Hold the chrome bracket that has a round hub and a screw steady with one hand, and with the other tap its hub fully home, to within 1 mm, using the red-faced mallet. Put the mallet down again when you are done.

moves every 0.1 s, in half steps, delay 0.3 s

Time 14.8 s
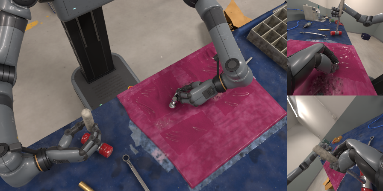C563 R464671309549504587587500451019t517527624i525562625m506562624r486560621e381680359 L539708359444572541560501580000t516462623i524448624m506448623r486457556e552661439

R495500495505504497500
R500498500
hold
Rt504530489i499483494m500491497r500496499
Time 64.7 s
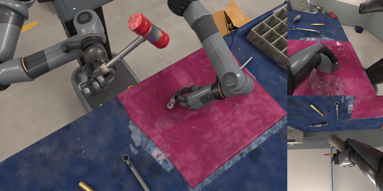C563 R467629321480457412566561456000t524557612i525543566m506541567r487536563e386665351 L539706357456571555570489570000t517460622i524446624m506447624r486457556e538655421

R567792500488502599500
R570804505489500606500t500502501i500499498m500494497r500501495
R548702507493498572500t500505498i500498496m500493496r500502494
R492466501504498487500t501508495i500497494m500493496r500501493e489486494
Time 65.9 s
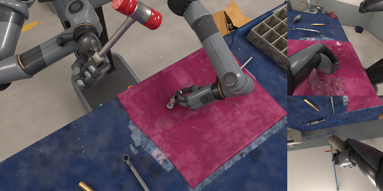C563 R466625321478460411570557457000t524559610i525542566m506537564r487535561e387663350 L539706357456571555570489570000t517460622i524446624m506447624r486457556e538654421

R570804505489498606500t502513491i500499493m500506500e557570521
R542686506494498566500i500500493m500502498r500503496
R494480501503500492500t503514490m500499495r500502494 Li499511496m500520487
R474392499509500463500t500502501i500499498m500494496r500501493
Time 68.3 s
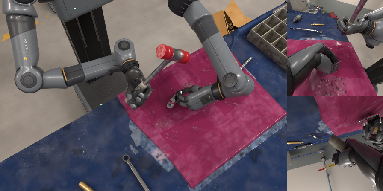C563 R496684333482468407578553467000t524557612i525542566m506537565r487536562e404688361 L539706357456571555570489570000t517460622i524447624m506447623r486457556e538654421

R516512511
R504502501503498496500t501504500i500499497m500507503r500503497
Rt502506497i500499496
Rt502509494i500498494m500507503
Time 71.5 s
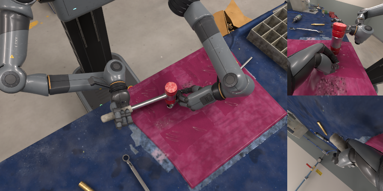C563 R486689318522445420510583445000t525558610i525543566m506535565r487534564e393678355 L539707357456571555570489570000t517460622i524447624m506447623r486457556e539655422

R441262491519500418500t502509494i500498494m500507503
R474392497511498461500t502511493m500505500r500502494
R514546499498500512500t502511493i500500493m500502498r500502494
R551694501484502564500t503512492m500498495r500502493
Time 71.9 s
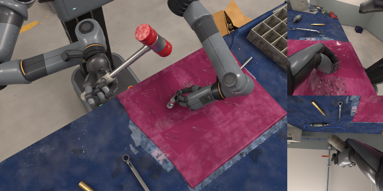C563 R470631315488455411562566458000t526557612i525542567m506542567r487536562e384664351 L539706357456571555570489570000t517460622i524447624m506447623r486457556e538655421

R568780506479502594500
R573796513478500600500t502502501i500499498m500494498r500503497
R562748515480498586500t502505498i500499496m500493497
R509538504499498514500t502508495i500499495e510506502
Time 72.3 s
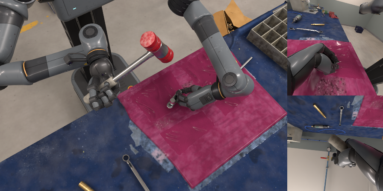C563 R476652315499450413545577455000t526558610i525543566m506544566r487535561e384665351 L539706357456571555570489570000t517460622i524447624m506447623r486457556e539655422

R457324490519498438500i500499493m500495495r500503496e452446485
R430220485526500405500t502510493i500500492m500499495r500502495e440426481
R423194486527500395500t502511492m500503496r500501493e465430481
R443268491521498418500e497450485
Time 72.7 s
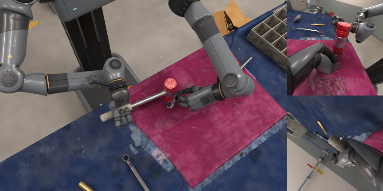C563 R484679317517445418518583448000t527557612i525542567m506537565r487537563e392676354 L539707356456571555570489570000t517460622i524447624m506447623r486457556e539655422

R474390497510500459500e506476491
R514548499497502514500t501504500i500499497m500506502r500502496
R551692501484502564500t501506498i500499496m500507503r500502495
R568776506479502592500t502509494i500498494
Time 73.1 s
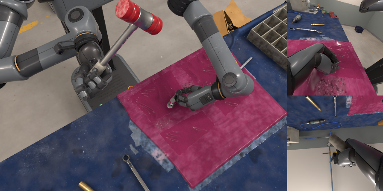C563 R469625314485459410568562461000t527558610i525543566m506537564r487536562e384662350 L539706357456571555570489570000t517460622i524446624m506447623r486457556e538654421

R571792513478500598500t502511493i500499493m500506501r500502493
R561748513483498584500t502511492i500500492m500502498r500501492
R509538504499498514500t502512491m500498496e510506502
R457322490517498438500e452448485
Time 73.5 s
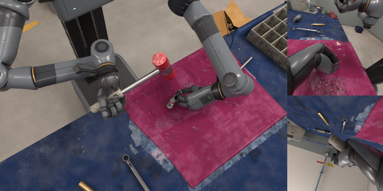C563 R480668316509447416529582451000t527557611i525542566m506543567r487537562e386669352 L539706357456571555570489570000t517460622i524447624m506447623r486457556e539655422

R430216485526500403500t500503500i500500497m500494498r500502499e440424481
R425198488527500395500t501505499i500499497m500494498r500504498e465430481
R445268492521498418500t501508496i500499495m500494497r500504499e495448485
R474390495512498459500t502512492i500499493m500495497r500503497
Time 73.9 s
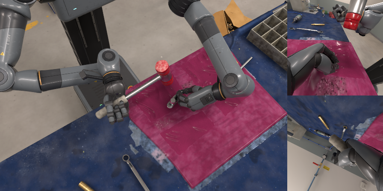C563 R479663316506447416534581452000t527559609i525542566m506543565r487536560e388672353 L539707357456571555570489570000t517460622i524447624m506447623r486457556e538655422

R514546499497502514500t502513491i500500492m500498497r500503496
R550692503484502564500t502513491m500502498r500502494
R568778506479502594500
R571794511478500600500
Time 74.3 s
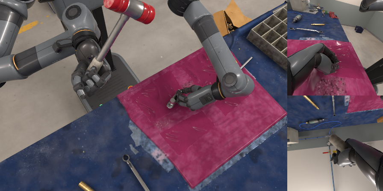C563 R469626314486459410567563460000t527557611i525542566m506536564r487538562e384661350 L539706357456571555570489570000t517460622i524447624m506447623r486457556e538655421

R563754514482498588500t500502501i500499498m500504501r500499497
R519572508496498524500t501505499i500499497m500506502r500498496e522516504
R474396495511498463500t501508496i500499495m500507502r500498494e470464488
R471384493513500460500t502511493i500500493m500506501r500499493
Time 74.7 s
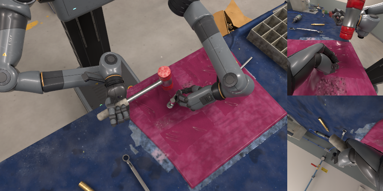C563 R485684317519445419514584447000t527558610i525542566m506537564r487538561e390673353 L539706357456571555570489570000t517460622i524447624m506447623r486457556e539655422

R488456498m500502499r500500492
R500496498t501512492i500500492m500497497r500501492
hold
R500498498503500496500
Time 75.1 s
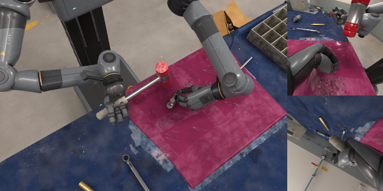C563 R482674317514445417523583449000t528557612i525542566m506545567r487536561e389672353 L539706357456571555570489570000t517460622i524446624m506447623r486457556e538655421

R498498500t500504499i500500497m500495499r500503499
R502498502506500487500t500507496i500500496m500494499r500504499
R511498508511500474500t501510493i500500494m500494498
R518500511512498466500t501511493i500500493r500503497
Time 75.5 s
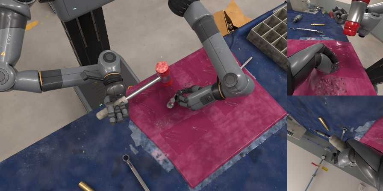C563 R482674317514445418524583449000t527558611i525542566m506542565r487536560e389672353 L539706357456571555570489570000t517460622i524447624m506447623r486457556e538655421

R519504516513498462500t501511493m500501498r500502495
R521508520513498462500t501512492i500500493m500505499r500501493
R524508523513498462500
R528514525513496464500t499502500i500499497m500505500r500499497
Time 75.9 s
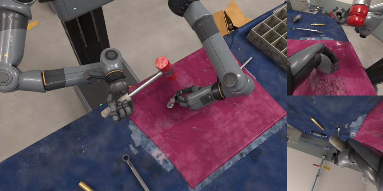C563 R484674319505448415539580454000t527558610i525543566m506536564r487539562e391675354 L539706357456571555570489570000t517460622i524447624m506447623r486457556e538655421

R531518528513496464500t500505499i500499496m500504500r500499496
R533522530515498462500t500507496i500498494m500504499r500499494
R535526533515498462500t501511493i500499493r500499493 Lt507462477i499511495m500520489
R536528535513496464500i500500493m500500498r500501492e533526518
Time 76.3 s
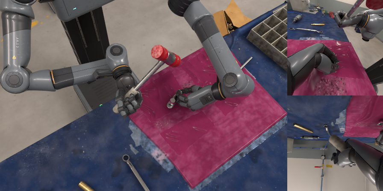C563 R489677324493456411560569461000t527557611i525542566m506541565r487538561e396681357 L539706357456571555570489570000t517460622i524447624m506447623r486457556e538655421

R538532535513496464500t501512492i500500493m500497498e535524521
R540534536513498464500
R540536538513498464500
R531528532511498472500
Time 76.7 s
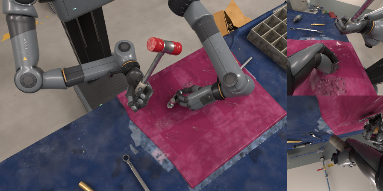C563 R497684332484467407578553467000t527557611i525542566m506543565r487536561e404688361 L539706357456571555570489570000t517460622i524447624m506447624r486457556e538655422

R514514515506498487500
hold
R498498498
hold
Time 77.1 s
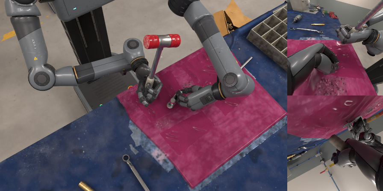C563 R504690339478477405588537471000t527558610i525542566m506541565r487536560e411694367 L539706357456571555570489570000t517460622i524446624m506447624r486457556e538655421

L498496500
L498482500
L500472500
L500468502i499514494m500520487
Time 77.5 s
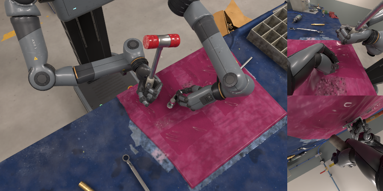C563 R504691339478477405589536471000t527558610i525542566m506541565r487536560e411694367 L539706357456571555570489570000t517460622i524446624m506447624r486457556e538655421

L500472502t505470483i499513495m500517490
L500486502t503476488i499513495m500515491
hold
Li499514494
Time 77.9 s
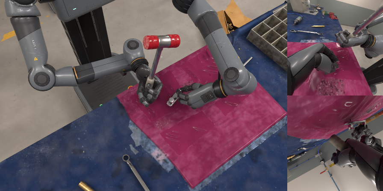C563 R504691339478477405589536471000t527558610i525542566m506541565r487536560e411694367 L539701356457571555570488570000t518457621i524443625m506447624r486457556e542654424

hold
hold
hold
L498496502
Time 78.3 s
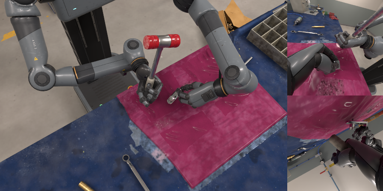C563 R504691339479477405589536471000t527558610i525542566m506541565r487536560e411694367 L539700356457571555570488570000t518457621i524442625m506447624r486457556e543653425

hold
hold
hold
L500508510503496505500
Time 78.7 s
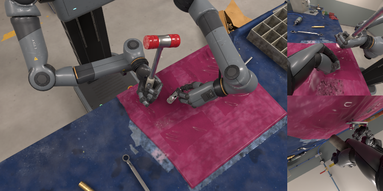C563 R504691339479477405589536471000t527558610i525542566m506541565r487536560e411694367 L539699357457571555570488570000t518457621i524442625m506447624r486457556e543653425

L501518518506490509500t501477488
L503522519506488511500
L503524517506488511500
L502526513508488510500t502475487i499514495m500516490
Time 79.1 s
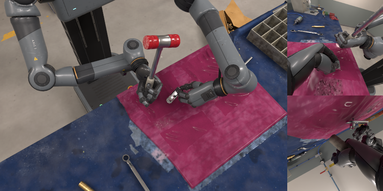C563 R504691339478477405589536471000t527558610i525542566m506541565r487536560e411694367 L539700357455570556570488571000t518457621i524442625m506447624r486457556e544654426

L500524510509490508500t503470484i499514495m500517489
L497518506505494505500t504466481i499514495m500519488
Lt505464479i499513494
hold
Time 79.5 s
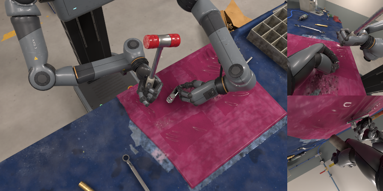C563 R505691339479477405589536471000t527558610i525542566m506541565r487536560e411694367 L540705361443562554563490577000t517460622i524446624m506448624r486457556e547659431

hold
L492504501496500491500e522494522
L491502506492500486500e536496545
L492502513491500484500
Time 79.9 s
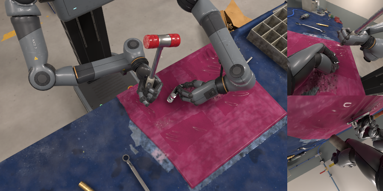C563 R504691339479477405589536471000t527558610i525542566m506541565r487536560e411694367 L540706362441560554562490578000t517461622i524447624m506448623r486457556e547660432

L493502515491500484500
hold
L499502506499500496500
R500498500
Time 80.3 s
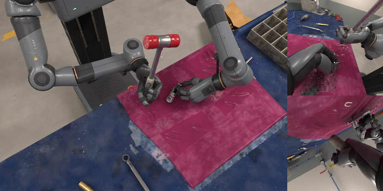C563 R504691339478477405589536471000t527558610i525542566m506541565r487536560e411694367 L539706363447569550561489579000t517460622i524447624m506448623r486457556e553659439

R500498500
R496498499502500502500 L502502502
R477492492499502514500
R455484481495504528500
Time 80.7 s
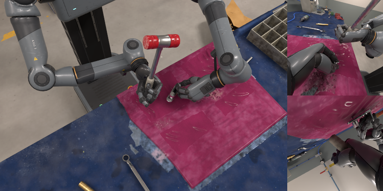C563 R504691339478477405589536471000t527558610i525542566m506541565r487536560e411694367 L538706364449571548560489579000t517460622i524447624m506447624r486457556e556659443

R444480475492504533500 L500502502
R442482475492506533500e455476478
R445484478494506533500
R449486478494506531500
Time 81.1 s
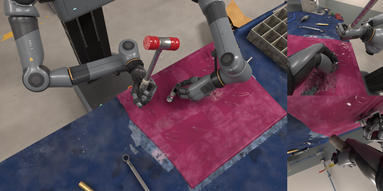C563 R498689336481470406582548468000t527558610i525542566m506541565r487536560e407693365 L539706364449571548560490579000t517460622i524447624m506447624r486457556e556659443

R449488478492506531500
R449490480492506533500
R449492480494506533500
R453494479494506531500
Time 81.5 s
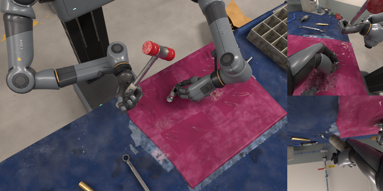C563 R486685331487459410566565461000t527558610i525542566m506541565r487536560e397687361 L539706364449571548560489579000t517460622i524447624m506447624r486457556e556659443

R455498480492506531500
R457502482492506531500
R457504482492506531500e467470494
R460504485492506531500
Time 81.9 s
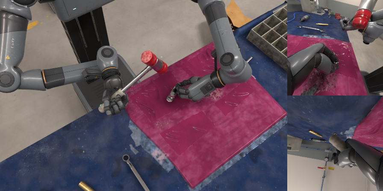C563 R476684327495451413547576455000t527558610i525542566m506541565r487536560e387682358 L539706364449571548560489579000t517460622i524447624m506447624r486457556e556659443

R464506485494506531500
R466510486495504530500 Li499512495m500520487
R470510486493504529500
R476512489493506527500
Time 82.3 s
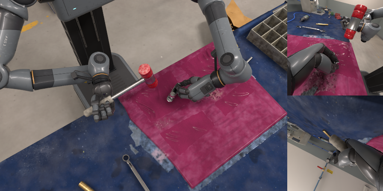C563 R466685323507444418521581446000t527558610i525542566m506541565r487536560e379676357 L539706364449571548560489579000t517460622i524447624m506447624r486457556e556659443

R487518494497504514500
R496524497
R500526500
R500522502
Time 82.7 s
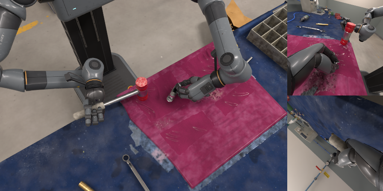C563 R461688320518441421501580440000t527558610i525542566m506541565r487536560e375672357 L539706364449571548560489579000t517460622i524447624m506447624r486457556e556659443

R502512502
hold
hold
R500498500
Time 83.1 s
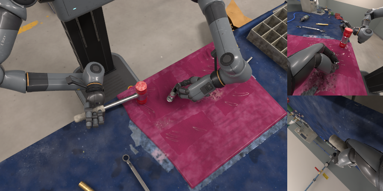C563 R460693320518441421500580440000t527558610i525542566m506541565r487536560e375674358 L539706364449571548560489579000t517460622i524447624m506447624r486457556e556659443

hold
hold
hold
R502498500
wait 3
Rt487483508i500498504m500500508r500500508
Rt484478506i500499505
Rt482471508i500501507m500501509r500500508
Rt489464506i500501507m500502509r500502509
